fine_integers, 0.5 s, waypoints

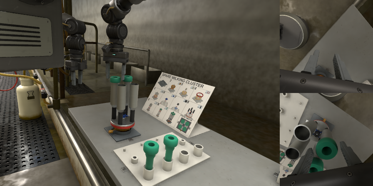R 532 17 283, 0 0 -100, -36 93 0, 64. L 500 261 214, 0 0 -100, 99 11 0, 35. Base. Camera -111 -530 460, 81 51 -29, 55 -83 7
53172,1657,28340,-5782,30874,6,6444,49986,26075,21405,-20968,-23386,8,3503,0,0,0

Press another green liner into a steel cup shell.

50791,-7266,31090,-5779,30883,-8,6444,49974,26055,21395,-20967,-23384,1,3503,-3,0,1
